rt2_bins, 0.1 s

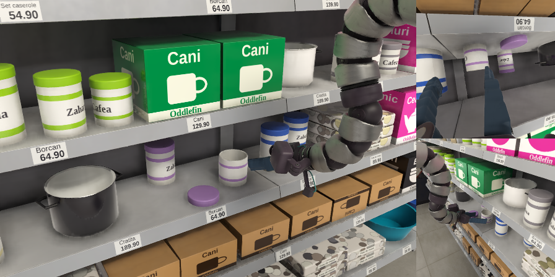R 662 115 840, 87 32 -39, -35 94 -1, 116. Camera -186 695 1337, 83 -41 -37, -45 -89 -1

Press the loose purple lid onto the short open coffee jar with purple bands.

0 124 145 123 127 131 130 0
